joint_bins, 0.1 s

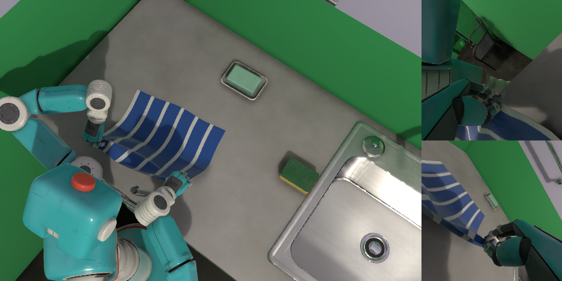R joints 112 10 -84 119 -113 68 -112, 263 120 1037, 9 12 -99, 63 76 15, 0, tips 11 31 79, 13 40 82, 3 40 82, -8 37 80, -18 38 72. L joints 77 139 -61 138 137 -107 -120, 63 285 1011, 7 9 -99, 59 80 12, 0, tips 10 -30 80, 14 -40 82, 2 -40 81, -8 -36 80, -18 -37 72. Torso joints 339. Camera 300 -152 2091, 6 33 -94, 99 -15 1

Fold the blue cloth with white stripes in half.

133 130 135 126 135 129 121 0 128 128 128 128 128 128 128 128 128 128 128 128 128 128 128 127 131 144 128 138 124 132 0 128 128 128 128 128 128 128 128 128 128 128 128 128 128 128 128
